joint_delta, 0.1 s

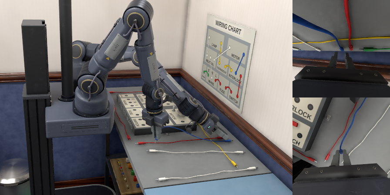R joints 19 25 -7 136 -50 7 -10, 325 -280 61, 17 11 -98, 54 -84 0, 11. L joints -39 98 1 40 -97 27 -84, 651 -284 33, 77 -27 -57, 33 94 0, 24. Torso joints 534. Base. Camera -104 -1508 750, 27 89 -37, 96 -27 6

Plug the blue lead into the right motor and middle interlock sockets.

R500500500500500500500489 L510533510446521494457500 B500500500
